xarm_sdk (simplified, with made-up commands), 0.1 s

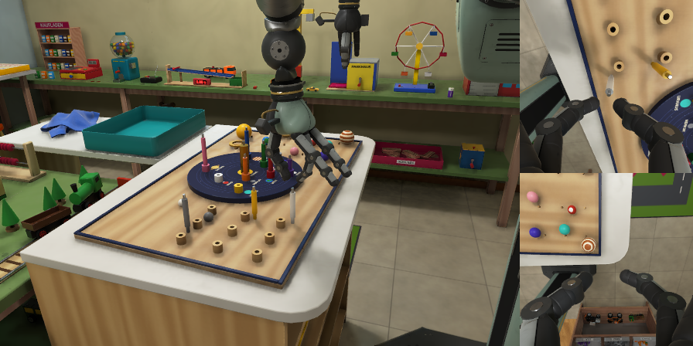R 409 -363 251, 0 0 -100, 10 -100 0, 31, tips 0 -25 145, 23 102 129, 0 23 146, -23 102 129. L 389 203 120, -8 2 -100, 96 -28 -9, 15, tips 0 17 145, 23 -103 129, 0 -15 147, -23 -103 129. Base. Camera 162 891 435, 36 -84 -40, -92 -38 -3
right.set_servo_cartesian([409.1, -362.5, 251.0, -179.8, 0.0, 5.6])
right.set_gripper_position(209)
right.move_thumb(0.0, -25.2, 144.8)
right.move_index(23.0, 101.9, 129.4)
right.move_middle(0.0, 23.4, 146.2)
right.move_ring(-23.0, 101.9, 129.5)
left.set_servo_cartesian([388.5, 202.7, 119.9, -175.0, 0.2, 73.5])
left.set_gripper_position(100)
left.move_thumb(0.0, 17.0, 144.8)
left.move_index(23.0, -102.5, 129.1)
left.move_middle(0.0, -15.5, 146.5)
left.move_ring(-23.0, -102.5, 129.2)
base.move(0.0, 0.0, 0.0)

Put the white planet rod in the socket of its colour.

right.set_servo_cartesian([408.8, -362.5, 251.0, -179.8, 0.0, 5.6])
right.set_gripper_position(208)
right.move_thumb(0.0, -25.3, 144.5)
right.move_index(23.0, 102.2, 129.2)
right.move_middle(0.0, 23.3, 146.2)
right.move_ring(-23.0, 102.2, 129.2)
left.set_servo_cartesian([388.9, 202.9, 115.4, -175.0, 0.2, 73.5])
left.set_gripper_position(102)
left.move_thumb(0.0, 17.4, 144.9)
left.move_middle(0.0, -15.9, 146.6)
left.move_ring(-23.0, -102.3, 129.3)
base.move(0.1, 0.0, 0.0)
